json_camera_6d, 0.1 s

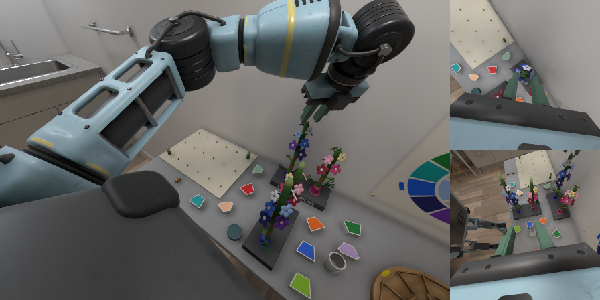R 306 76 203, -54 27 80, 61 -53 59, 42. L 229 -88 452, -4 45 89, 99 -7 8, 26. Base. Head 44 42. Camera 522, 0 -74 -67
{"right": {"position": [0.306, 0.076, 0.203], "rotation": [-0.582, -0.804, -0.123, 0.608, -0.531, 0.591], "gripper": 0.042}, "left": {"position": [0.229, -0.088, 0.452], "rotation": [-0.096, -0.889, 0.448, 0.995, -0.069, 0.075], "gripper": 0.026}, "base": [0.000, 0.000, 0.000], "head": [0.774, 0.736]}

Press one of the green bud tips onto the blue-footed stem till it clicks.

{"right": {"position": [0.306, 0.076, 0.203], "rotation": [-0.582, -0.804, -0.124, 0.607, -0.531, 0.591], "gripper": 0.042}, "left": {"position": [0.207, -0.116, 0.449], "rotation": [-0.105, -0.892, 0.440, 0.994, -0.077, 0.081], "gripper": 0.026}, "base": [0.000, 0.000, 0.000], "head": [0.774, 0.736]}
